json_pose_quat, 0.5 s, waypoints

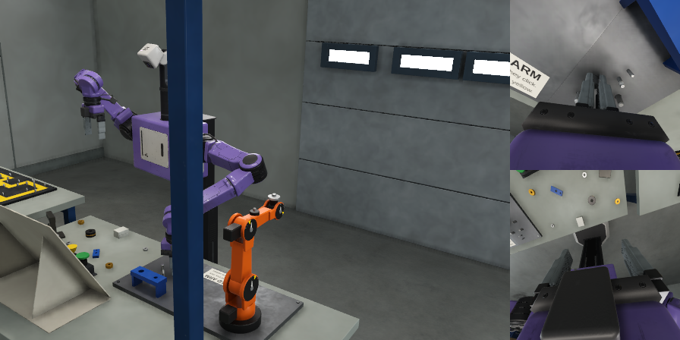R 341 -111 440, 0 0 -100, 0 -100 0, 94. L 368 440 39, 0 0 -100, 63 -78 0, 11. Base. Camera 1326 1670 925, -71 -64 -31, -68 74 3
{"right": {"position": [0.341, -0.111, 0.440], "rotation": [0.000, -1.000, 0.000, -0.001], "gripper": 0.094}, "left": {"position": [0.368, 0.440, 0.039], "rotation": [0.001, -0.943, -0.333, -0.003], "gripper": 0.011}, "base": [0.000, 0.000, 0.000]}

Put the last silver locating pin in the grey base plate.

{"left": {"position": [0.368, 0.440, 0.035], "gripper": 0.026}}
